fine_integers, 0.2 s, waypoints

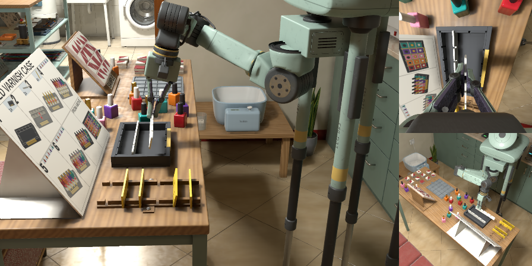R 638 83 104, 23 -2 -97, -96 16 -23, 3. Base. Camera 790 1277 562, -21 -89 -40, -97 22 1
63827,8267,10371,-19286,22595,-2411,304,0,0,0

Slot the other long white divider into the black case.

63887,3566,10186,-20205,24034,-145,3,-55,-38,-1
